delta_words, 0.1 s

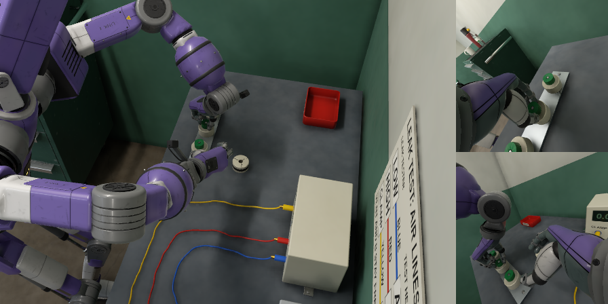R -53 1004 834, -20 64 74, 97 0 26, 57, tips 15 10 124, 24 82 125, 6 83 125, -10 40 66. L -66 1080 1012, 0 100 0, 65 0 -76, 20, tips 13 -29 124, 24 -64 126, 6 -64 125, -10 -42 57. Base. Camera 1937, 0 77 64, 100 0 0

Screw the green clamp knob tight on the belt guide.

R right 0 open 1t500499500i500500500m500500500r500500500 L right 2 away 1 cw 26 close 15t506467486i497518494m500515493r500499499 B500500500
